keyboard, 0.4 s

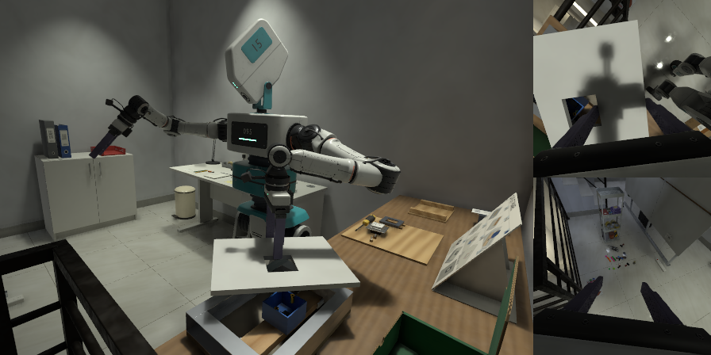R -683 178 1078, -61 76 -21, -32 0 95, 88. L 36 358 702, 0 100 0, -17 0 99, 107. Base. Camera 1296, 1 23 97, 100 -4 0

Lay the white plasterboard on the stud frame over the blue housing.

L> d3 f17 s48 q15 x10
